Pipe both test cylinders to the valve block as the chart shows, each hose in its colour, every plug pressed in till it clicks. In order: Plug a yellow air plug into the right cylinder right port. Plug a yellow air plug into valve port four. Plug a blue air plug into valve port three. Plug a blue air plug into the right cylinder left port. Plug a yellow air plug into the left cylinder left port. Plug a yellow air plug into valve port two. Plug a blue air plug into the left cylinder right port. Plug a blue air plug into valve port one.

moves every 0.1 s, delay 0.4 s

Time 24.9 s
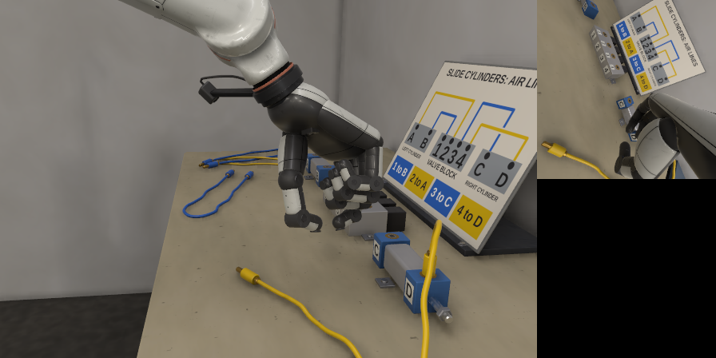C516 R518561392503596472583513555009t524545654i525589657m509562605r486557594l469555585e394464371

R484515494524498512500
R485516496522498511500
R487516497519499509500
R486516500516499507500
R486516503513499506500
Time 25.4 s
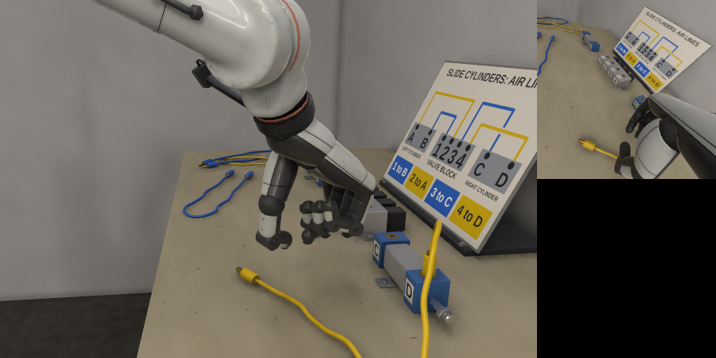C516 R507567391480597512578508562009t524545654i525589657m509562605r486557594l469555585e401469361

R489514505508499505500
R491511506504499503500
R494507505
R496504503500500501500
hold
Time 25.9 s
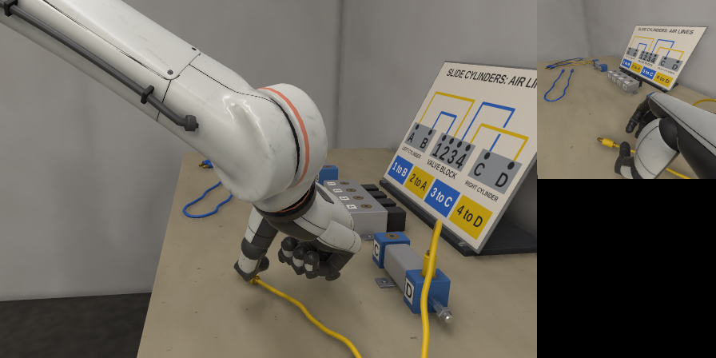C516 R500574393468587538576499566009t524545654i525589657m509562605r486557594l469555585e408474356

hold
hold
R494504504
R489510509500501500500
R488512511
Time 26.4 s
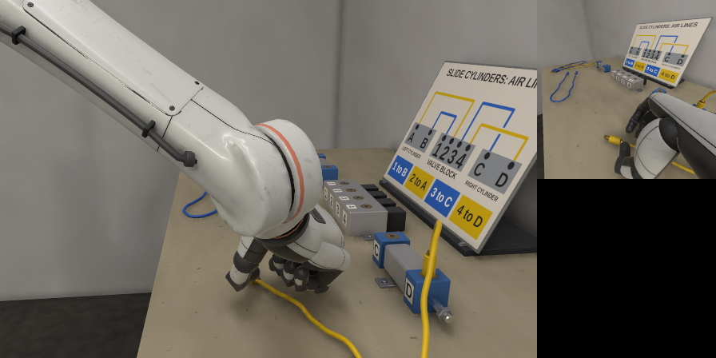C516 R498578395465584541575499566009t524545654i525589657m509562605r486557594l469555585e409476356

R491509509
R494507506
R496505503
hold
R498502500499500501500
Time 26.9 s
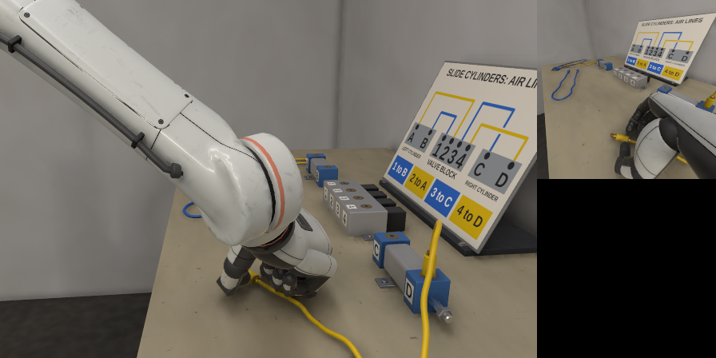C516 R494582400465584541575499566009t524545654i525589657m509562605r486557594l469555585e408475357

Rt500502501i500497500
R498502500500500500500t500504501i500495501
hold
Rt500503500i501495500
Rt500502500i501495500
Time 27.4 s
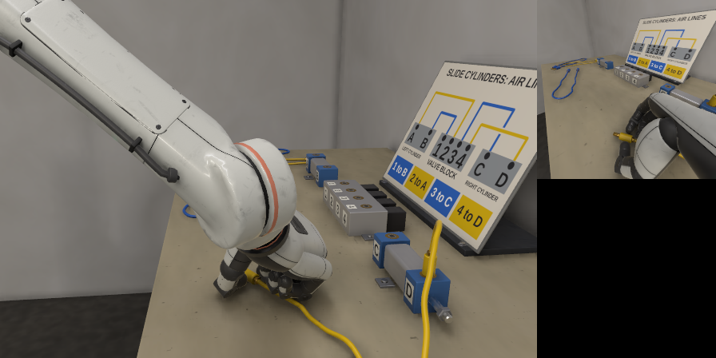C516 R493583400465584540576500565009t524545654i525589656m509562605r486557594l469555585e408475358

Rt499502500i500495500
Rt499502499i500496498r500500499l501500499
Rt501512495i502488494m500500496r500500496l501501497
Rt502520490i504481489l501501496
Rt502521490i504480489m500500495r500500496l501501496
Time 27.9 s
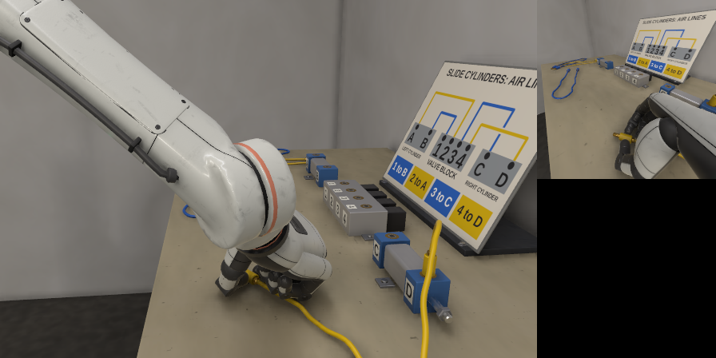C516 R493583400465584541576500565002t525549655i526582657m509562605r486557594l469555585e408475358

Rt502521490m500500495r500500496l501501496
Ri503481489r500500496
Rm500500496r500501496l500501497
Ri503480489m500500496r500501496l500501497
hold
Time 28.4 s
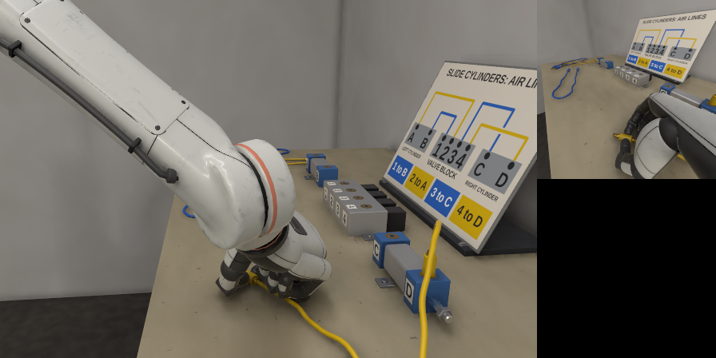C516 R493583400465584541576500565000t525551653i527580656m509562600r486557589l470557580e408475358

Rt502521490m500500496r500501496l500501497
Rm500501496r500501496l500501497
hold
Rm500502498r500502498l500501498
R498500500
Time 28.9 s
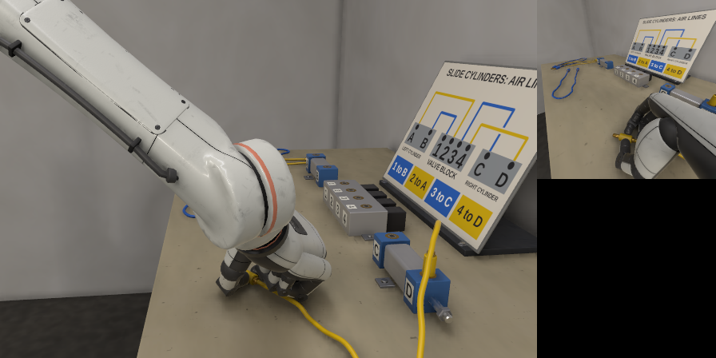C516 R493583400465584541576500565000t525551654i526580656m509562594r486558584l470558576e408475358

R499493501
R500483503498499498500
R504471508493499495500t502518491i503483491m500500499r499502499
R507466513488499493500t502514494i502487494m500501498r499502498l500500499
R510466519482498491500t503516493i503486493r499501499
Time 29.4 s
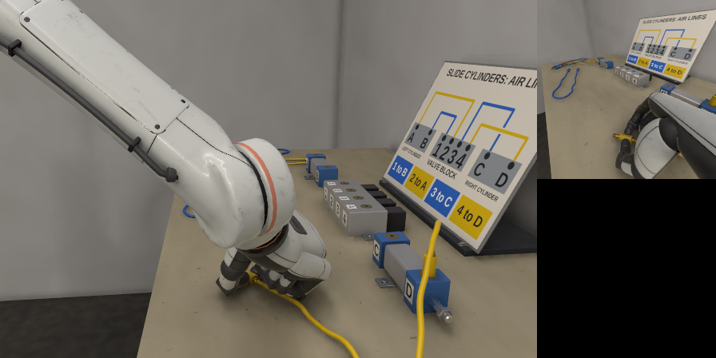C516 R493583400465584540576500565000t525551654i526580656m509564590r486560580l469560572e408474358

R512469524478497489500t503518491i503483491l501500500
R514472528477497486500t503520490i504481489m500499501
R516476530478498485500t503522489i504480488
R516480531480498484500
R517484531481497483500
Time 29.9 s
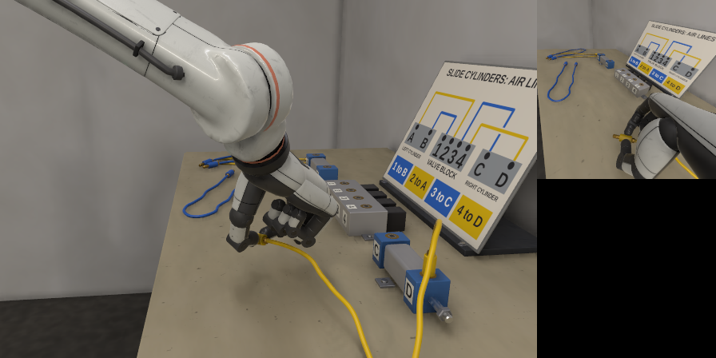C516 R498567407476596516574507567000t524551654i526580656m509565588r485561579l468560571e397466366

R516488530481496483500t504522488
R516490530483496483500
R516494529485496483500
R516496527486496483500
R515498526486495483500
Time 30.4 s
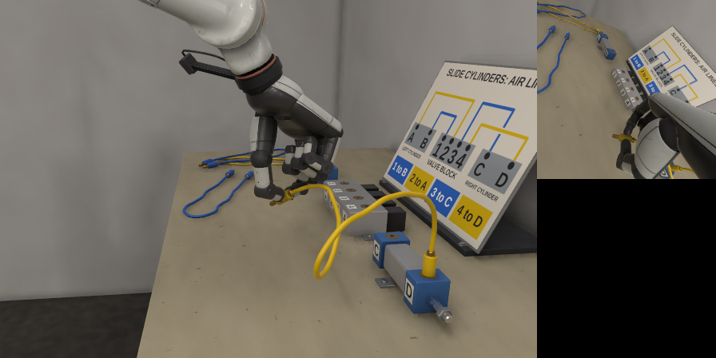C516 R508558420501598482574511566000t524551655i528580656m509564589r485561579l469560572e391463376

R515499524487494483500
R515500522488494484500
R515502520489494485500
R516503519489494485500
R517505518489494485500
